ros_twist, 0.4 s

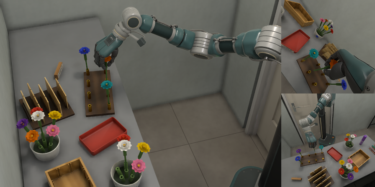R 196 -757 195, -3 -18 -98, 89 -46 5, 8, tips 15 34 124, 21 57 126, 4 57 125, -13 52 122, -27 54 109. Base. Camera 1273 -33 1318, -63 -33 -71, -46 89 0

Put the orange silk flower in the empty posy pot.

twist: {linear: {x: 0.030, y: 0.018, z: 0.182}, angular: {x: 0.01, y: 0.04, z: 0.00}}
gripper: {position: 0.005}
thumb: {thumb_x: 0.000, thumb_y: 0.000, thumb_z: 0.000}
index: {index_x: 0.000, index_y: 0.000, index_z: 0.000}
middle: {middle_x: 0.000, middle_y: 0.000, middle_z: 0.000}
ring: {ring_x: 0.000, ring_y: 0.000, ring_z: 0.000}
little: {little_x: 0.000, little_y: 0.000, little_z: 0.000}
cmd_vel: {linear: {x: 0.000, y: 0.000}, angular: {z: 0.000}}
